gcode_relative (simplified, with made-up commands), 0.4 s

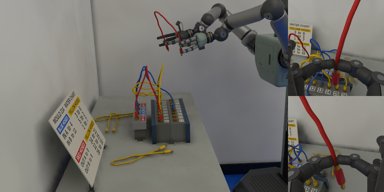R 704 -126 413, 96 12 -24, 13 -99 1, 2, tips 0 -12 128, 23 78 146, 0 8 132, -23 77 145. L 660 80 430, 98 1 -18, 1 -100 0, 1, tips 0 11 129, 23 -77 146, 0 -8 131, -23 -77 145. Base. Camera 1072 1871 726, -11 -95 -30, -99 13 -5

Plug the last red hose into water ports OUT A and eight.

T1 G91 G1 X61.4 Y41.6 Z-61.5 A-0.2 B2.1 C11.5 S0.0
T1 M100 (thumb) 0.0 7.7 -6.7
T1 M100 (middle) 0.0 -9.1 -10.3
T2 G91 G1 X-1.7 Y10.8 Z-37.6 A0.4 B-1.8 C-0.5 S0.0
